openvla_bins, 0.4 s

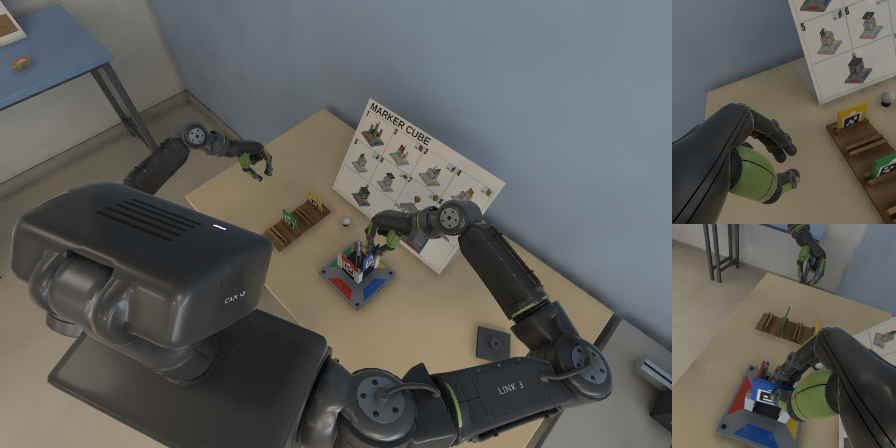R 86 60 831, -33 70 64, -67 -65 36, 0, tips 15 39 124, 23 52 126, 6 54 125, -10 42 56, -22 42 51. L -210 -143 1042, 32 70 64, -71 62 -32, 13, tips 15 -33 124, 24 -61 126, 7 -61 125, -10 -40 66, -21 -39 59. Base. Camera 907, -1 -55 -84

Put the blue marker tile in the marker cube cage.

126 130 137 125 133 138 1 128 128 128 128 128 128 128 128 128 128 128 128 128 128 128 128 128 128 128 128 128 35 128 128 128 128 128 128 128 128 128 128 128 128 128 128 128 128 128 128
